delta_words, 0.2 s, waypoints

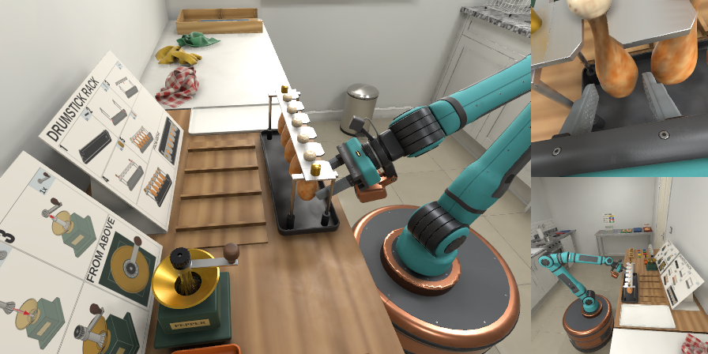R 122 449 498, -83 55 -10, -12 -1 99, 54. Camera 1394, 1 65 76, 100 -1 0

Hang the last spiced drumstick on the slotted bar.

R right 54 up 12 away 6 tipaway 0
